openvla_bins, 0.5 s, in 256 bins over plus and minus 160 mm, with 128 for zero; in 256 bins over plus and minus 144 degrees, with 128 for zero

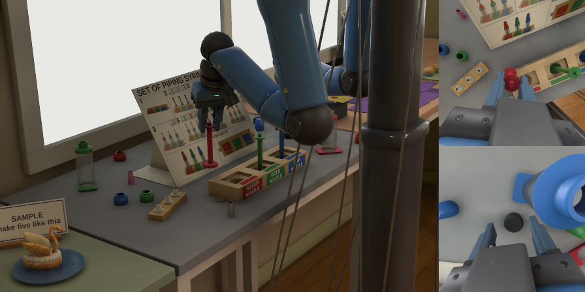R 220 -63 2176, 9 88 46, 93 8 -35, 61. L -26 -52 1720, -9 79 61, 94 -13 31, 27. Base. Camera 1554, -3 -94 -33

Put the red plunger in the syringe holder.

128 129 129 128 128 128 165 176 144 134 128 129 128 0 128 128 128
